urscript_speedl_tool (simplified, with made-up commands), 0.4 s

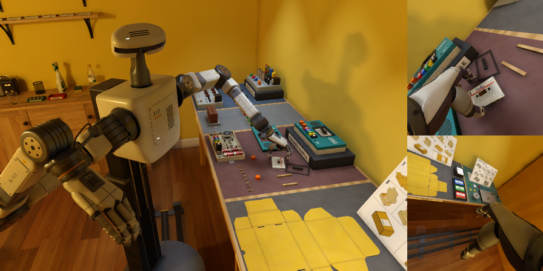R -218 469 474, 0 100 0, 90 0 -44, 96, tips 15 -12 123, 21 106 124, 4 106 125, -13 107 122, -28 104 102. L 343 856 1293, 0 100 0, -99 0 13, 68, tips 15 -6 125, 24 -88 125, 6 -89 125, -10 -40 66, -21 -39 60. Base. Camera 891, -2 48 88, 100 5 0

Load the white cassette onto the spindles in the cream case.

right: speedl(in_tool([0.000, 0.000, 0.000, 0.00, 0.00, 0.00]), a=5)
right: rq_move(0)
right: set_thumb([0.000, 0.000, 0.000])
right: set_index([0.000, 0.000, 0.000])
right: set_middle([0.000, 0.000, 0.000])
right: set_ring([0.000, 0.000, 0.000])
right: set_little([0.000, 0.000, 0.000])
left: speedl(in_tool([-0.002, 0.001, 0.005, 0.00, 0.00, 0.00]), a=5)
left: rq_move(75)
left: set_thumb([0.000, 0.000, 0.000])
left: set_index([0.000, 0.000, 0.000])
left: set_middle([0.000, 0.000, 0.000])
left: set_ring([0.000, 0.000, 0.000])
left: set_little([0.000, 0.000, 0.000])
set_base([0.000, 0.000, 0.000])
